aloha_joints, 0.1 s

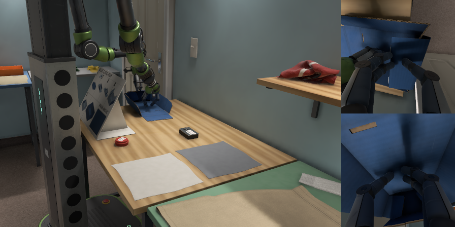R joints -45 27 35 -42 -39 -76, 498 185 22, 4 37 -93, -92 37 10, 16, tips 0 -17 146, 12 15 146, -12 17 146. L joints 5 2 89 -26 -82 -108, 474 278 107, -5 -21 -98, 23 95 -21, 17, tips 0 16 146, 12 -21 148, -12 -15 146. Torso joints 782. Base. Camera -481 -1243 537, 60 74 -32, 78 -62 3
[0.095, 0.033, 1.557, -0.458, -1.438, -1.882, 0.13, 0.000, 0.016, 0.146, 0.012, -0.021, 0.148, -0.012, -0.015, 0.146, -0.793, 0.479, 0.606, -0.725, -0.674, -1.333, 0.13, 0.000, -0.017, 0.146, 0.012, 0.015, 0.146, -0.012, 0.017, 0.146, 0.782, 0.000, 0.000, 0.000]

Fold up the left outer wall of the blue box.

[0.152, 0.060, 1.525, -0.363, -1.439, -1.939, 0.00, 0.000, 0.005, 0.140, 0.012, -0.008, 0.143, -0.012, -0.005, 0.143, -0.788, 0.504, 0.530, -0.736, -0.646, -1.309, 0.25, 0.000, -0.031, 0.149, 0.012, 0.019, 0.147, -0.012, 0.017, 0.146, 0.781, 0.000, 0.000, 0.000]
